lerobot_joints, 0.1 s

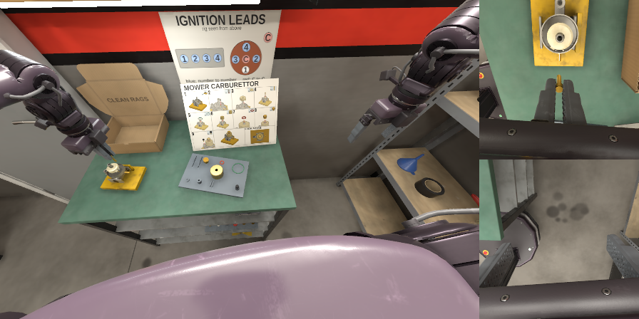R joints -2 127 -6 106 -70 33 111, 390 -473 267, 0 0 -100, 0 -100 0, 110. L joints 115 52 -122 82 -80 16 9, 536 374 183, 1 0 -100, 95 -30 1, 8. Torso joints 791. Base. Camera 126 -13 632, 56 -11 -82, -18 -98 0
{"right_j1.pos": -1.8, "right_j2.pos": 127.1, "right_j3.pos": -6.3, "right_j4.pos": 106.4, "right_j5.pos": -70.1, "right_j6.pos": 33.0, "right_j7.pos": 110.9, "right_grip.pos": 100, "left_j1.pos": 114.9, "left_j2.pos": 52.0, "left_j3.pos": -122.1, "left_j4.pos": 81.5, "left_j5.pos": -79.9, "left_j6.pos": 16.1, "left_j7.pos": 9.4, "left_grip.pos": 7, "t1.pos": 791.5, "forward.pos": 0.0, "left.pos": 0.0, "turn_left.pos": 0.0}

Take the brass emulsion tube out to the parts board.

{"right_j1.pos": -1.9, "right_j2.pos": 127.1, "right_j3.pos": -6.2, "right_j4.pos": 106.3, "right_j5.pos": -70.1, "right_j6.pos": 33.0, "right_j7.pos": 110.9, "right_grip.pos": 100, "left_j1.pos": 114.3, "left_j2.pos": 50.3, "left_j3.pos": -121.0, "left_j4.pos": 89.5, "left_j5.pos": -78.0, "left_j6.pos": 15.0, "left_j7.pos": 19.3, "left_grip.pos": 0, "t1.pos": 791.5, "forward.pos": 0.0, "left.pos": 0.1, "turn_left.pos": 0.0}
